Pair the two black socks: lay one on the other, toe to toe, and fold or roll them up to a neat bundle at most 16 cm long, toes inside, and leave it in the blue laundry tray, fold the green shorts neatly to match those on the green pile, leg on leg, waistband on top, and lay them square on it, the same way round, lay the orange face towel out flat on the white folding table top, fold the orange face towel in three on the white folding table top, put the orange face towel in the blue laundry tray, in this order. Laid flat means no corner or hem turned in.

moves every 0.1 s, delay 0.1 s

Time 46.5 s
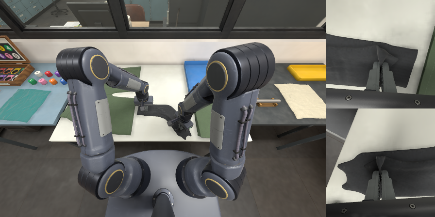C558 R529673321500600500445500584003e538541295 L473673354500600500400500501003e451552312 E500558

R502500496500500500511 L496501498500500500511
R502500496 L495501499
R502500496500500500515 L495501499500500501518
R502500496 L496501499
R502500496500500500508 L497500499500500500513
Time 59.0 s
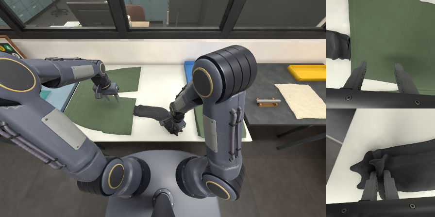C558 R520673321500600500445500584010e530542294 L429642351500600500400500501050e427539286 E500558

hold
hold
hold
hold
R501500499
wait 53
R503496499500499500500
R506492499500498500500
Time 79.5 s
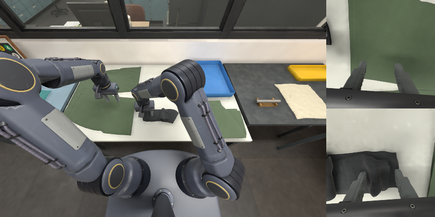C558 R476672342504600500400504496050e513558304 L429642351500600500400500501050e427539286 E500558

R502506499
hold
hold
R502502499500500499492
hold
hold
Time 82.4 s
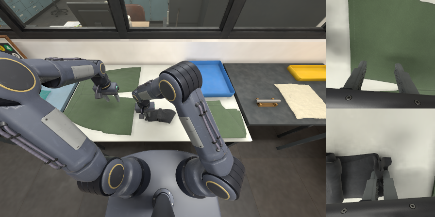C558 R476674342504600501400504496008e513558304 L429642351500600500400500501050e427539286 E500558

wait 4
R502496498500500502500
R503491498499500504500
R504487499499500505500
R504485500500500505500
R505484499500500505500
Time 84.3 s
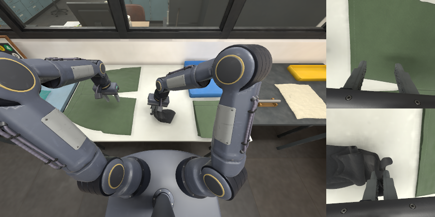C558 R489655342468595499405468498008e549545303 L429642351500600500400500501050e427539286 E500558

R517498499500501513500
R518500500499501513500
R519500500499501513500
R518500499500502513500
R517501499500502513500
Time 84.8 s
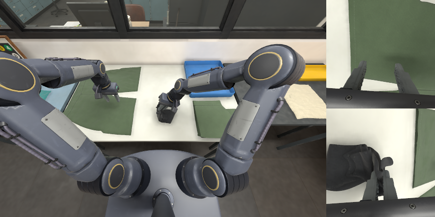C558 R499655342446584500416446500008e571549305 L429642351500600500400500501050e427539286 E500558

R515501499500501512500
R513503500500500511500
R512505499500500510500
R511507499500500509500
R511509499500500508500
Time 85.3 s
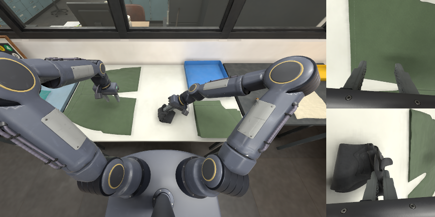C558 R506657342431573501427431501008e589559306 L429642351500600500400500501050e427539286 E500558

R510510499500500508500
R508510499500500507500
R507509499500500506500
R504505499
hold
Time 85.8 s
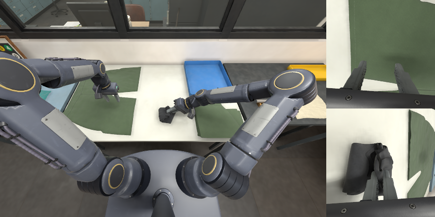C558 R510662342424564501436424501007e599569307 L429642351500600500400500501050e427539286 E500558

hold
hold
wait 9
R503500499500501501500
R506501498500503501500
R508503498500504500500
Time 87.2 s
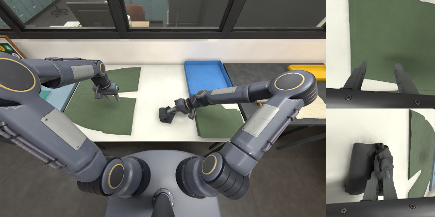C558 R512663342423564503436423503007e600570307 L429642351500600500400500501050e427539286 E500558

R509503498500504500500
R509504498500504500500
R509505498500504499500
R509506498500504499500
R509506498500504498500
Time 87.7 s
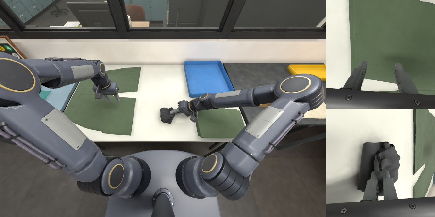C558 R516665342425565508435424507007e604570304 L429642351500600500400500501050e427539286 E500558

R507506498500504498500
R505505499500503498500
R503503499500502499500
hold
hold
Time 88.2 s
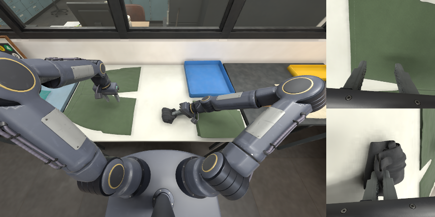C558 R518667341427567511433426510007e605571303 L429642351500600500400500501050e427539286 E500558

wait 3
R499499499
hold
hold
R500500499
hold
hold
R500499499500500500507
hold
hold
R500499499
hold
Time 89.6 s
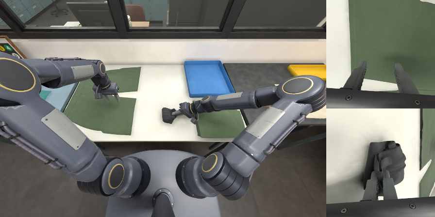C558 R518667341427567511433426510015e604570303 L429642351500600500400500501050e427539286 E500558

R500499499500500501497
hold
R500499500500500500509
R500499500500500500510
hold
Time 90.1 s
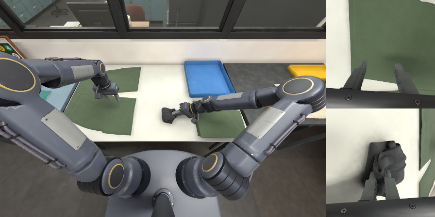C558 R518667341426567511434426510012e605571303 L429642351500600500400500501050e427539286 E500558

R500500499500500500516
R500499499
hold
hold
hold
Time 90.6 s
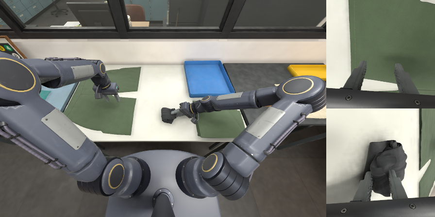C558 R518667341426567511434426510028e605571303 L429642351500600500400500501050e427539286 E500558

R500499499
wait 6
R507496498
R515492497500500500503
R518489497
R515488497500500499512
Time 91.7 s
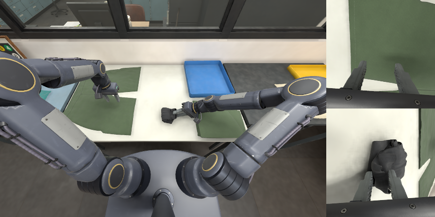C558 R523664341426567511434426510031e606567298 L429642351500600500400500501050e427539286 E500558

R509488498500499495500
R504487498499498491513
R500485499498498486500
R498484499498498483514
R497483499498498481500
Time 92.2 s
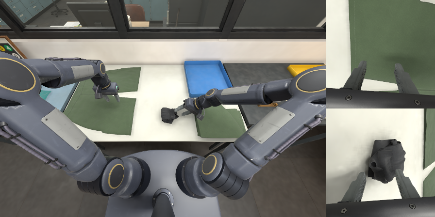C558 R525656340443582507418443510067e592551294 L429642351500600500400500501050e427539286 E500558

R496485499498498481513
R494488499498498481500
R493491500498499481512
R491493500498500482500
R489494500499500483510
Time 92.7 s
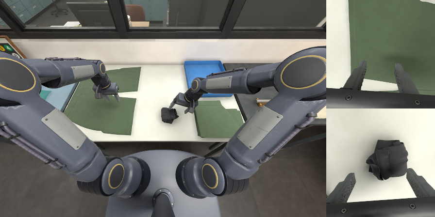C558 R522651340471596502405471510091e571541292 L429642351500600500400500501050e427539286 E500558

R487495500499500484500
R487496501499500485509
R487497501499500486500
R488498501499500488500
R493499500500500493500
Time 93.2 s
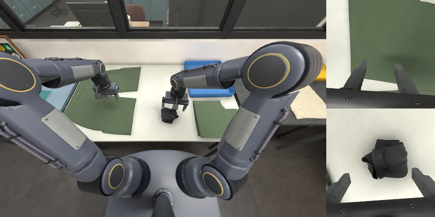C558 R515649341500600500400500510110e554540294 L429642351500600500400500501050e427539286 E500558

hold
hold
hold
hold
R498506498
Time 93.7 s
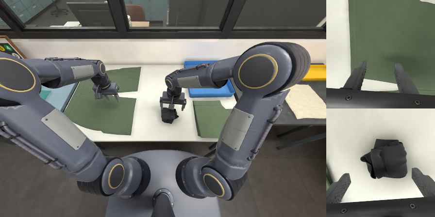C558 R515649341500600501400500510110e553540295 L429642351500600500400500501050e427539286 E500558

R495512498
R494517498499501500500
R494518498
R496519498500501500500e493509513
R497520499
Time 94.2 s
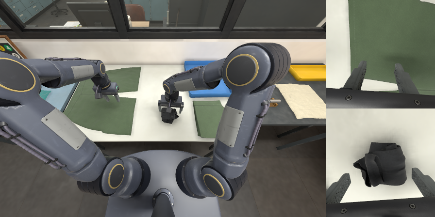C558 R512659340501600500401501511110e548543300 L429642351500600500400500501050e427539286 E500558

R499522499
R500522499
R501521499
R501519499
R501518499
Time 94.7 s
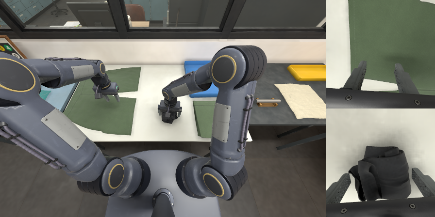C558 R512670341501600500401501511110e544548307 L429642351500600500400500501050e427539286 E500558

R501515499
R501508499
hold
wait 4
R499499499500500500489
R499499499500500500478
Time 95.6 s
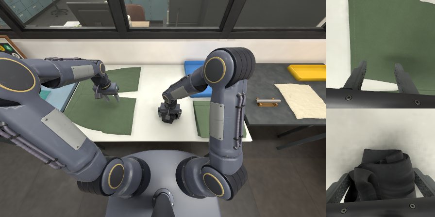C558 R512674340501600500401501511110e542550309 L429642351500600500400500501050e427539286 E500558

R499500500
R499500500500500501468
R499499499
R499499499500500500476
hold
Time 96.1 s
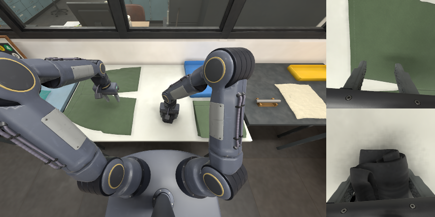C558 R511674341500600500401500511072e542551309 L429642351500600500400500501050e427539286 E500558

R499500499501500500490
R499500499
R499499499500500500490
R499499499500500500490
R499500499500500500497
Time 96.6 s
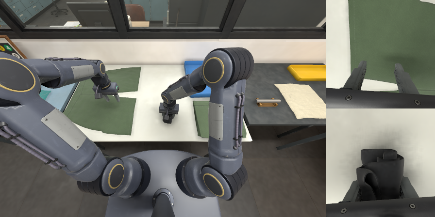C558 R510674341500600500401500511047e541550309 L429642351500600500400500501050e427539286 E500558

hold
hold
hold
hold
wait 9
R501496500500501500490
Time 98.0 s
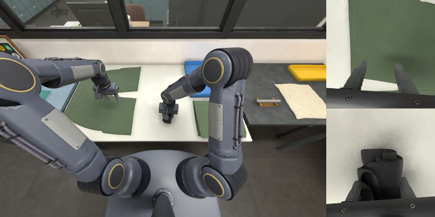C558 R510674341500600500401500511045e541551309 L429642351500600500400500501050e427539286 E500558

R501492500
R501488501500500500500
R502487501
R503486501
R504485502
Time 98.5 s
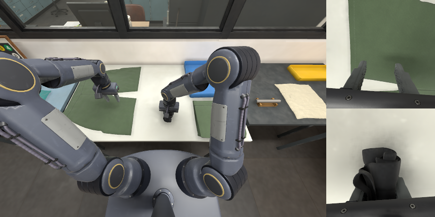C558 R511668341500600500401500512036e544548306 L429642351500600500400500501050e427539286 E500558

R504485502
R504485502
R505485502
R505486502
R506487502
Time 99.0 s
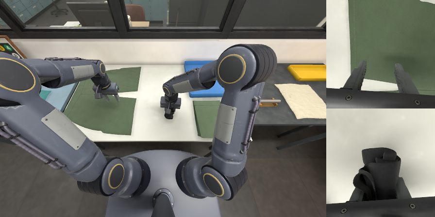C558 R513660343500600500401500512036e548545302 L429642351500600500400500501050e427539286 E500558

R506488502
R505489502
R504491501
R503494501
hold
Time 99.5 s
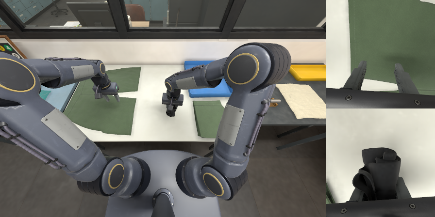C558 R515656344500600500401500512036e551543300 L429642351500600500400500501050e427539286 E500558

hold
hold
R509497504
R518494509
R524493511501499500500
R524493512
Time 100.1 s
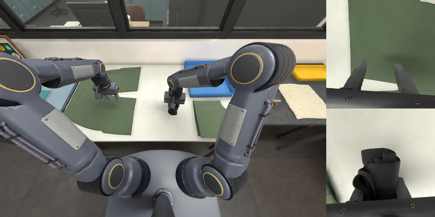C558 R520654347500600500401500512036e555543299 L429642351500600500400500501050e427539286 E500558

R525493513
R526493514
R528493515501500500500
R529494516501499500500
R530494516501499500500
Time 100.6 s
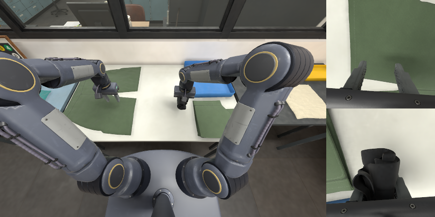C558 R534651355500600501401500511036e562543299 L429642351500600500400500501050e427539286 E500558

R531494517
R532495518501499500500
R533496519
R534497519
R533497519501500500500
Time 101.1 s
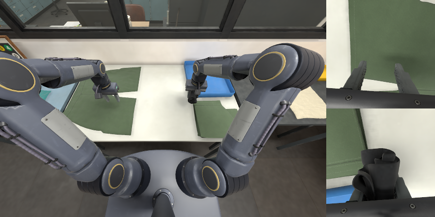C558 R551648365500600502400500509036e569546301 L429642351500600500400500501050e427539286 E500558

R534498520502499500500
R535499520
R537500522501499499500
R537500523502498499500
R538501524
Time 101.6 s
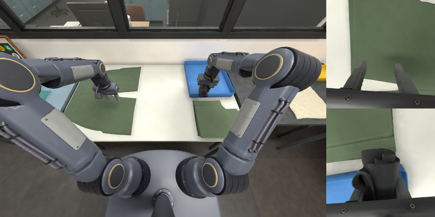C558 R570648376500600504400500507036e575552306 L429642351500600500400500501050e427539286 E500558

R538502524502499500500
R537503524502498500500
R536503523
R533503521501499500500
R531504520501498500500
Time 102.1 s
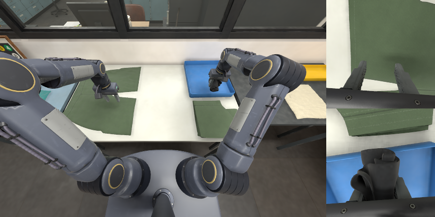C558 R590650389500600506400500504036e582563314 L429642351500600500400500501050e427539286 E500558

R529505518502498500500
R526506516
R523507513501499499500
R520510511501499499500
R517518509
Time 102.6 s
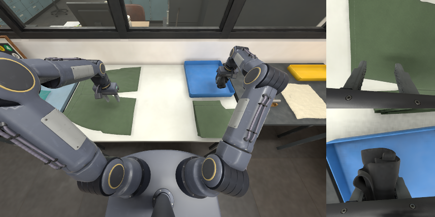C558 R604654398500600508400500501036e586575320 L429642350500600500400500501050e427539285 E500558

R515526507
R508528504
R504526501
R501525500
R500522499
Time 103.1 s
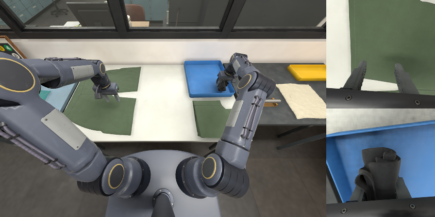C558 R610667401500600509400500501036e588586324 L429642350500600500400500501050e427539285 E500558

R500513499
hold
R499500499
hold
hold
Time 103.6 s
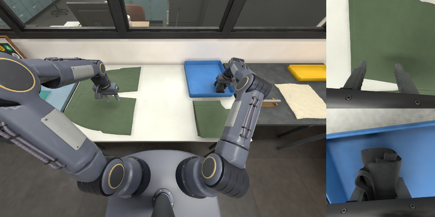C558 R610672401501600509400500501036e588588325 L429642351500600500400500501050e427539286 E500558

hold
R500499499500500500503
R500498499500500500506
hold
R500498499500500500508
hold
R499497499500500500516
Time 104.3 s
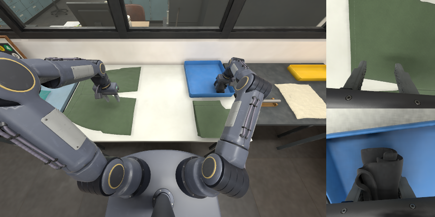C558 R610672401500600509400500501052e588588325 L429642350500600500400500501050e427539286 E500558

hold
R499497499500500500518
hold
R499498499501500500517
hold
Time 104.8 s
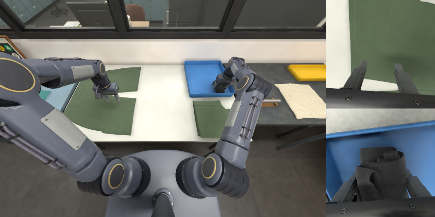C558 R610671401500600509400500501092e588587325 L429642350500600500400500501050e427539285 E500558

R499498499
R499498499
hold
hold
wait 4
R500492499
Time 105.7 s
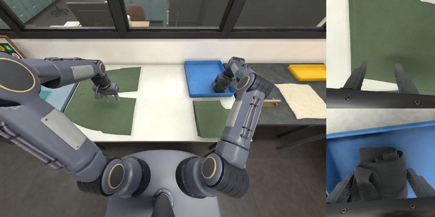C558 R609671401500600509400500501092e588586324 L429642350500600500400500501050e427539285 E500558

R500484499
R499479498
R499478497
R499476496
R498475496
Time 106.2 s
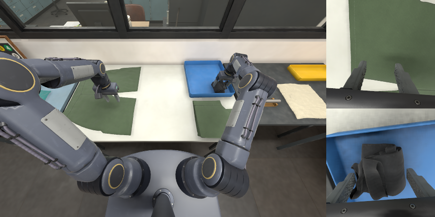C558 R610662400500600509400500501092e588581322 L429642350500600500400500501050e427539285 E500558

R497475495501500500500
R497476493502500500500
R497477491503500500500
R496479490
R496481490502500500500
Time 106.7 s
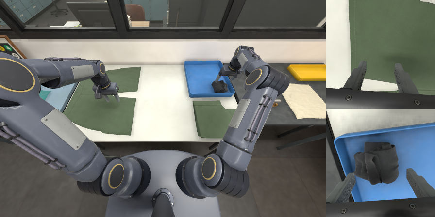C558 R608649397500599512400500501092e587570316 L429642350500600500400500501050e427539286 E500558

R496485491
R498490494501500500500
hold
hold
hold
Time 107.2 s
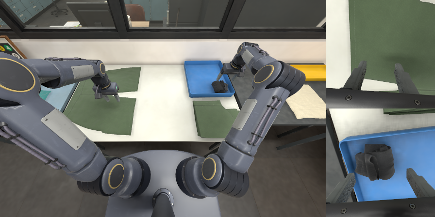C558 R607644395501599514400500501092e587565313 L429642351500600500400500501050e427539286 E500558

hold
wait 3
B500505500
R499499499 B500514500
B501525499
B501534499
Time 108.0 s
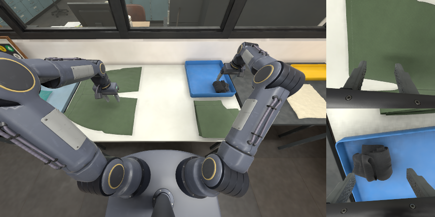C558 R606644395500599514400500501092e588565313 L428642351500600500400500501050e428539286 E500558

B501542499
B502550499
B502557498
B502563498
B502565499
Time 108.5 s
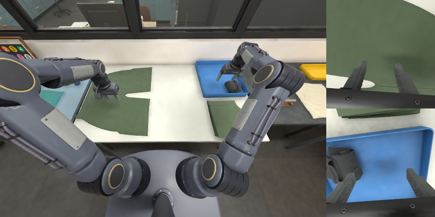C558 R607644395500599514400500501092e590565313 L429642351500600500400500501050e430539286 E500558

B502569499
B502570498
B502568498
B502566499
B502563499
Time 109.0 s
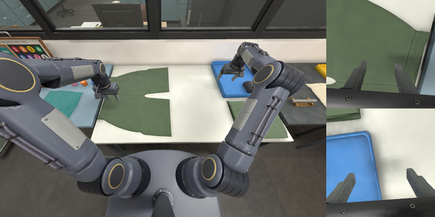C558 R607644395501599514400500501092e591565313 L429642351500600500400500501050e430539285 E500558

B502556499
B502550499
B501542499
B501534499
L502498499500500500500 B501525499
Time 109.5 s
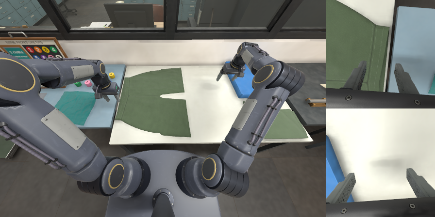C558 R607644395501599514400501501092e589565313 L429642351500600500400500501050e428539286 E500558

B501515500
hold
hold
hold
L500500499
